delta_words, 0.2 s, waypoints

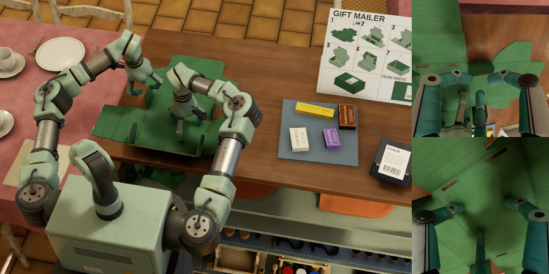R -109 1539 1247, 0 100 -1, -96 0 -29, 79, tips 0 -43 145, 52 27 145, -34 21 144. L -242 1460 1356, 13 98 15, -30 -10 95, 30, tips 0 23 132, 20 -12 133, -20 -12 132. Base. Camera 1555, -2 79 61, 100 3 0

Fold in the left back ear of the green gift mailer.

R right 4 down 22 away 1 tipaway 0 open 19t500487502i496500502m486507502 L left 5 down 6 away 2 tipaway 5 tipleft 4t500501500i500500500m500500500 B500500500
